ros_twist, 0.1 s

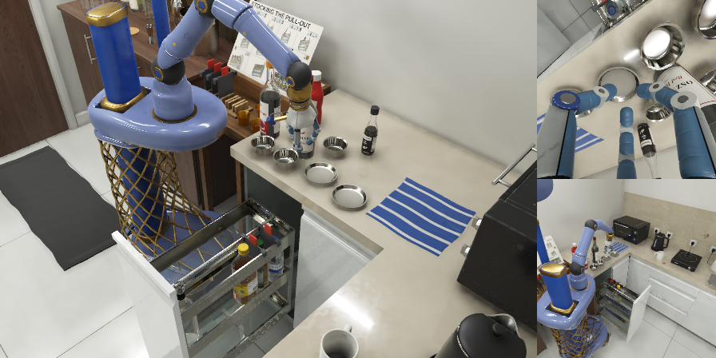R 566 -41 622, 3 16 -99, -14 98 15, 28, tips 0 -22 146, 19 11 146, -19 11 146. Base. Camera 980 -1163 1480, -33 69 -65, 90 43 1

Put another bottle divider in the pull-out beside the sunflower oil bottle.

twist: {linear: {x: 0.067, y: 0.135, z: 0.190}, angular: {x: -0.05, y: -0.01, z: 0.15}}
gripper: {position: 0.028}
thumb: {thumb_x: 0.000, thumb_y: 0.000, thumb_z: 0.000}
index: {index_x: 0.000, index_y: 0.000, index_z: 0.000}
middle: {middle_x: 0.000, middle_y: 0.000, middle_z: 0.000}
cmd_vel: {linear: {x: 0.000, y: 0.000}, angular: {z: 0.00}}
